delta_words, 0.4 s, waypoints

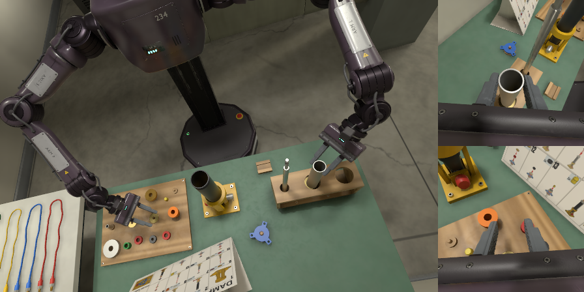R -462 920 139, 69 68 -26, -26 -10 -96, 40. L 146 760 250, -58 67 -47, -63 0 78, 37. Base. Camera 1745, -19 89 40, 98 21 0

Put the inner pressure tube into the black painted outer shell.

R left 118 down 25 near 75 tipaway 5 cw 19 tipright 3 L up 1 tipaway 0 close 37 B500500500
